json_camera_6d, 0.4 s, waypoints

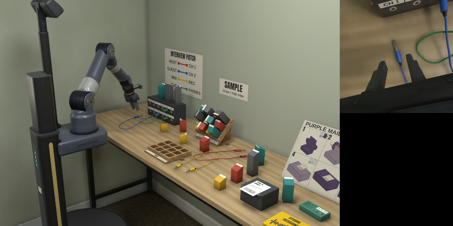R -241 -35 2682, 26 82 52, 67 24 -71, 40. Base. Camera 884, -1 -95 -31
{"arm": {"position": [-0.241, -0.035, 2.682], "rotation": [0.698, -0.527, 0.484, 0.667, 0.235, -0.706], "gripper": 0.040}, "base": [0.000, 0.000, 0.000]}

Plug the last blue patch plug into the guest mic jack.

{"arm": {"position": [-0.238, 0.021, 2.701], "rotation": [0.698, -0.527, 0.484, 0.667, 0.236, -0.706], "gripper": 0.040}, "base": [0.000, 0.000, 0.000]}
